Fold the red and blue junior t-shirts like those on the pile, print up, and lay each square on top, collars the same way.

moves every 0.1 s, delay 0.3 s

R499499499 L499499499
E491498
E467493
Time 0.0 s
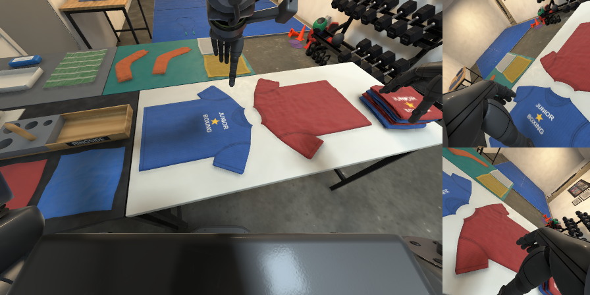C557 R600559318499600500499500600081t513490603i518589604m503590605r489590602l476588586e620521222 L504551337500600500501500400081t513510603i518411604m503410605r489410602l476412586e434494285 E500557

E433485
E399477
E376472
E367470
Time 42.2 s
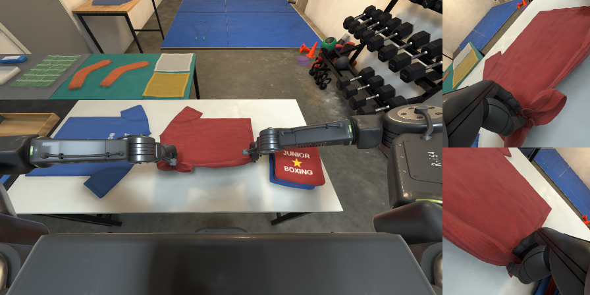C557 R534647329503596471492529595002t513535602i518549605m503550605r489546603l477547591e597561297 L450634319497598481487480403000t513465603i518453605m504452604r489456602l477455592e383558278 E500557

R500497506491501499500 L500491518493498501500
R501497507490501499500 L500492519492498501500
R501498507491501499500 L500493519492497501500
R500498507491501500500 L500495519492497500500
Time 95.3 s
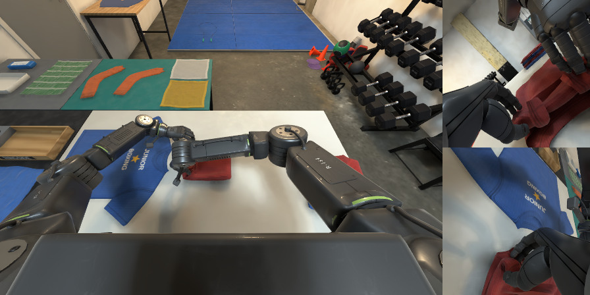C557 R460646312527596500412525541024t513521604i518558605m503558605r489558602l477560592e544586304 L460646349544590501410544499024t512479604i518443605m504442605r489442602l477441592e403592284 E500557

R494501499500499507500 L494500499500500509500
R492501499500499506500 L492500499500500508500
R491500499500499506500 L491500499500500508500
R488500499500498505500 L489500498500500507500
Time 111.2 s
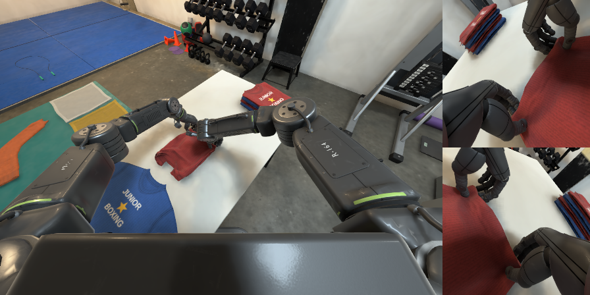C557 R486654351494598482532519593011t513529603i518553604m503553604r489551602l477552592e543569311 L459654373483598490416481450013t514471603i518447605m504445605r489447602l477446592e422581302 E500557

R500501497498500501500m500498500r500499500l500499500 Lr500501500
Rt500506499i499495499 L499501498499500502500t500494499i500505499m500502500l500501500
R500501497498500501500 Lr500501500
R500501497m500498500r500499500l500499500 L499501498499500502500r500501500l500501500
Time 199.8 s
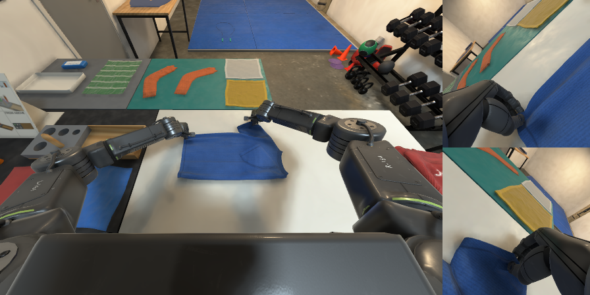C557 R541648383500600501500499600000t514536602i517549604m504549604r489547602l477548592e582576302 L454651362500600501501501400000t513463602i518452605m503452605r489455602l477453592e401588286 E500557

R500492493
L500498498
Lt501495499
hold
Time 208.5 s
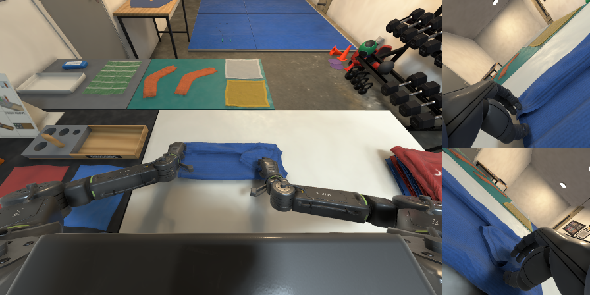C557 R541649317500595532500468595024t513521604i518558605m504557605r489558602l477559592e612593261 L454652338500596528501528404024t513479604i518442606m503442605r489442602l477441592e390594268 E500557

R500499490491500500500 L501498490491500500500
R500499492491500500500m500501500r500501500l500501500 L500498491492500500500m500499500r500499500l500499500
R500498496492500500500 L500497492492500500500
R500496498492500500500t500498500i500502500m500502500r500502500l500502500 L500495493493501500500t500502500i500498500m500498500r500498500l500498500
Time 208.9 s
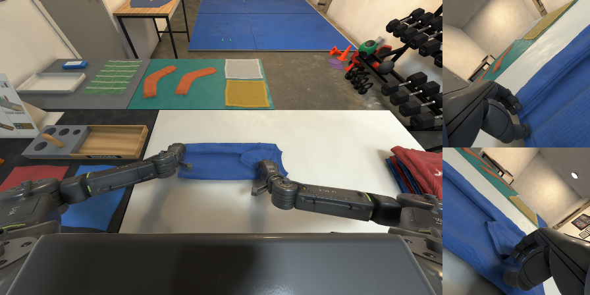C557 R541649313500598521500479598024t513521604i518558605m504557605r489558602l477559592e613592261 L454652335500599517501517401024t513479604i518442606m503442605r489442602l477441592e389592269 E500557

R500493500492500500500 L500491494494502500500
R499490500493500500500t500497500i500503500m500503500r500503500l500503500 L500488495495502500500t500503500i500498500m500498500r500498500l500498500
R499488500493500500500 L500484496496502500500i500498500m500498500r500498500l500498500
R498486500494500500500t500497500i500503500m500503500r500503500l500503500 L500482496496503500500t500502500i500498500m500498500r500498500l500497500e495487505
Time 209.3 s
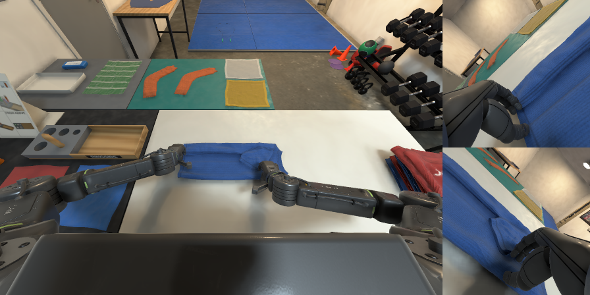C557 R541648312500599511500489599026t513520604i518559605m503559605r489559602l477561592e613590262 L454651332500600508500508400026t513480604i518442606m503441605r489441602l477439592e389590270 E500557

R498484501494500500500t500497500 L500480497497503500500t500503500i500497500m500497500r500497500l500497500
R498484500495500500500t500497500i500502500m500502500r500502500l500503500 L500480497497504500500m500498500
R498484501496499500500t500497500i500502500m500502500r500502500 L500481498497503500500t500503500i500497500m500497500r500497500l500497500
R499486500496499500500t500497500i500503500m500503500r500503500l500503500e500492509 L500482498498503500500
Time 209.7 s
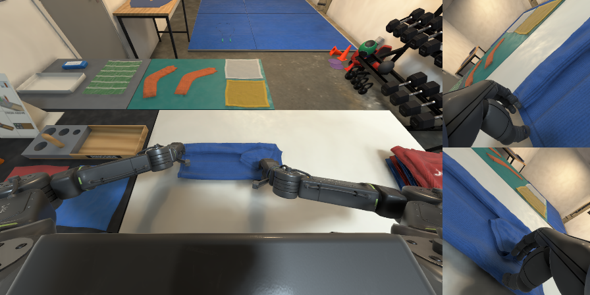C557 R541645312500600504500496600032t513517604i518562605m503562605r489562602l477564592e613588265 L454646331500600503497503400031t513482604i518439606m503439605r489438602l476437592e387587271 E500557

R499487500e500492509 L500484498499503500500t500503500i500497500m500498500r500498500l500497500
R499489500497500500500e500493508 L500486499
Re499496505 Lm500499500
L500495499
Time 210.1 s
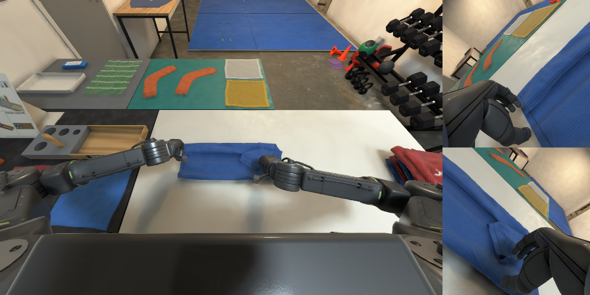C557 R540639312500600498499502600038t512514604i518565605m503565605r489565602l477567592e613586267 L454640330500600500494500400037t513485604i518436606m503436606r489435602l476433592e386583271 E500557

hold
R500499499
hold
hold
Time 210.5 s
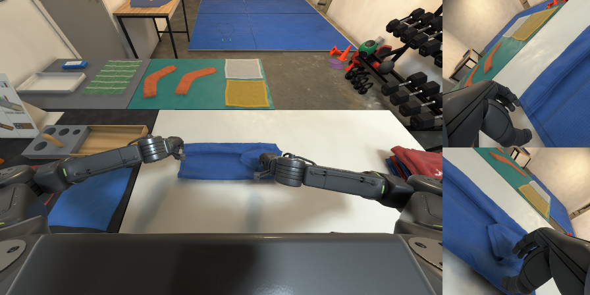C557 R540637312500600496499504600040t512513604i518566605m503566605r489566602l477568592e613585268 L454637330500600500492500400040t513487604i518434606m503435606r489435602l476432592e385582271 E500557

R497498502500498500500 L500500498500502500500l501500500
R494497504501495500500i500499500m500499500 L500500497500504500500t500499500i500501500l501501500
R491496507501493500500 L500500496500505500500
R489496508501491500500t500501500i500500501m500501500r500499500l500499500 L499499495500506500500m500501500
R486495510501490500500i500499500m500499500 L499499494500507500500
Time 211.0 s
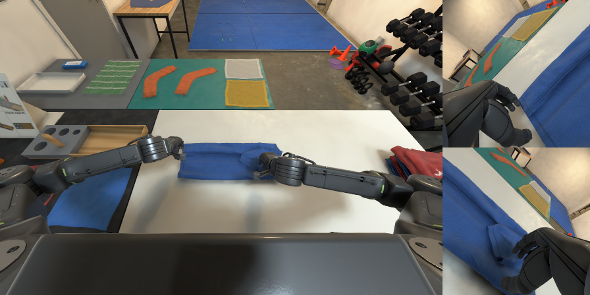C557 R539637313500600496497504600040t512513604i518565605m503566605r489566602l477568592e613585269 L454637330500600500491500400040t513487604i518434606m503434606r489435602l477432592e385582271 E500557

R484495511501489500500i499500500m500501500 L499499494500508500500i500501500r500501500l500501500
R483495512501488500500t500505499i500497499m500498500 L500499493500509500500t500499500
R482495513501487500500t500501500i500499500r500499500l500499500 L500499493500509500500t500500501
R480495513501486500500t500504500i500498500m500499500 L499500492500510500500t500499500i500501500m500501500l500501500
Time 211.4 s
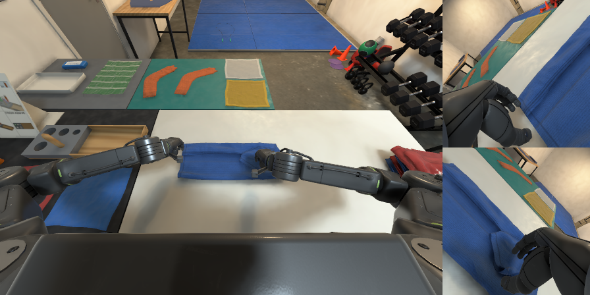C557 R535636316500600497486503599038t512514604i518564605m503565605r489565602l477567592e611585272 L454637329500600500483500401038t513486604i518435606m503435606r489435602l477433592e383581269 E500557

R479495514501485501500t500499500i500500501m500499500r500498500 L499500492500511500500t500499500m500502500r500501500
R477495514501484501500t500499500r500499500l500499500 L499500492500511500500
R476496515501483501500t500499500i500499500m500499500r500499500 L499499492500511500500i500501500m500501500r500502500l500501500
R474496516501483500500 L500500492500512500500t500499500
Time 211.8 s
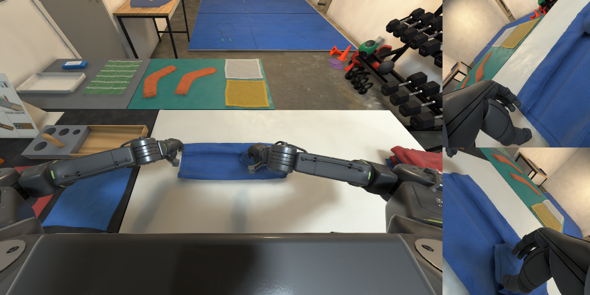C557 R529634321501600498471502596034t513517604i517563605m503564605r489564602l477566592e608586276 L454637326500600500472500404036t513485605i518436606m503436605r489436602l477434592e382579267 E500557

R473496516501483500500m500501500r500499500l500499500e484496522 L500500491500512500500i500501500m500501500l500501500
R472497516501482501500t501504500i500497499m500499500 L500500491500513500500t500499500
R471497515501482501500t500501500i500499500 L500500491500513500500i500501500l500501500
R470497515501482501500t500503500i500498500 L500500492500513500500t500499500
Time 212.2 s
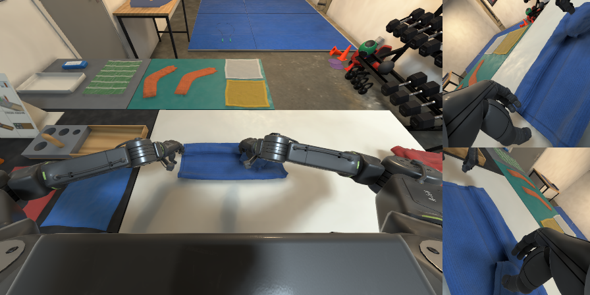C557 R520633326501600499453501588034t512516604i517562605m503563605r489563602l476565592e603585282 L453637324500600500460500409035t513484605i518437606m503437605r489437602l477435592e380577265 E500557

R469497515501482501500t500499500i500501500 L500500492500513500500
R468498515500481501500i500501500 L500500492500513500500
R467499514500481500500 L500500492500513500500
R466500514500481500500 L500500492500513500500
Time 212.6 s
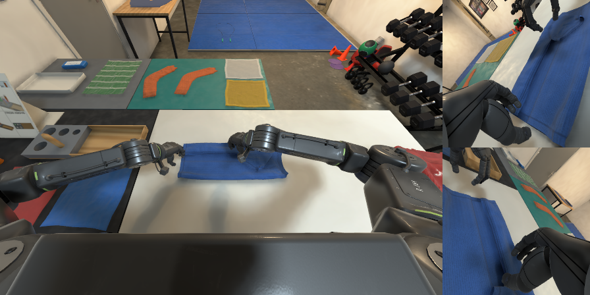C557 R510632332500600500436500577030t513518604i517560605m503562605r489563602l476565592e597584289 L453637321500600500447500415033t513484605i518438606m503438605r489437602l477436592e378574264 E500557

R465500513501481500500 L500501493500513500500
R463501514501480501500 L500501493500513500500
R460502513500479501500 L500502493500514500500
R458503513500479501500 L501503493500514500500
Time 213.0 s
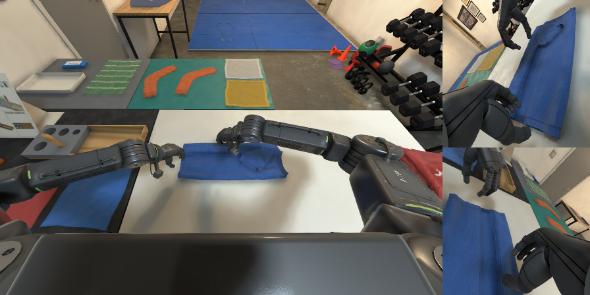C557 R499632337501600500421501561032t513517604i517561605m503562605r489563602l476565592e588583296 L453637319500600500434500424033t513484605i518438606m503438605r489437602l477436592e377572263 E500557

R457505513500479500500 L501504493500514500500
R457506512501479500500 L501505493500514500500
R458507511501480500500 L501505494500514500500
R460508510501481501500 L501505494500513500500
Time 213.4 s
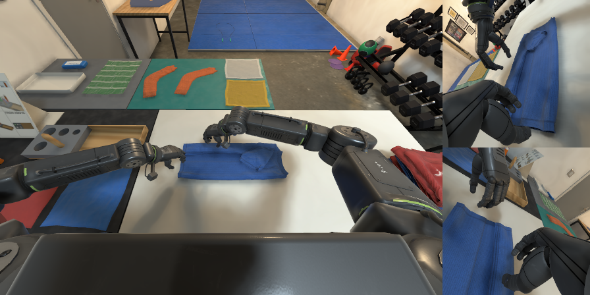C557 R486634341500600499409500541032t513517604i517561605m503562605r489563602l476565592e575582303 L453638317500600500423500436033t513484605i518438606m503438605r489437602l477436592e377571262 E500557

R462508510501483501500 L501505494500512500500
R466508508500485501500 L501505495500510500500
R469508507500487500500 L501506495500509500500e502497506
R473509505501489500500 L501506496500507500500e502498506
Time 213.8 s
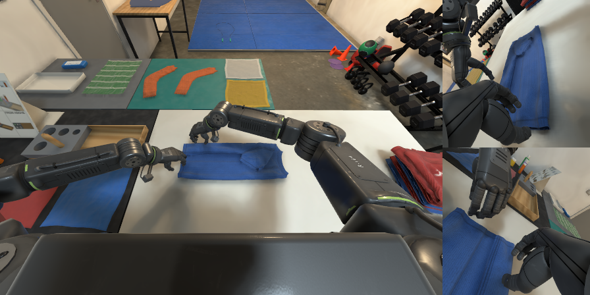C557 R472637345500600500402500519032t513517604i517561605m503562605r489563602l476565592e559583306 L454640315500600500414500448033t513484605i518438606m503438605r489437602l477436592e377571263 E500557

R476509503501491500500 L501506496500506500500
R481509502501494501500 L501506497500505500500
R484508501501496501500 L502506497500504500500
R488509501501497500500 L502506498500503500500
